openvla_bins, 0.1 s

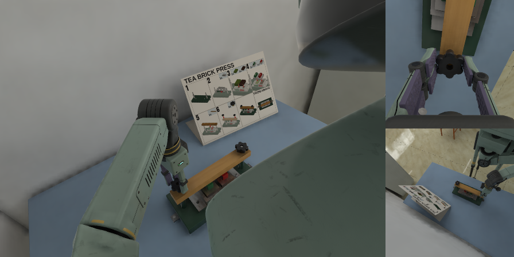R -43 155 598, 11 75 66, 68 42 -60, 40. Base. Camera 665, -12 -75 -65

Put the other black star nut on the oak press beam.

128 129 129 128 128 128 57 128 128 128
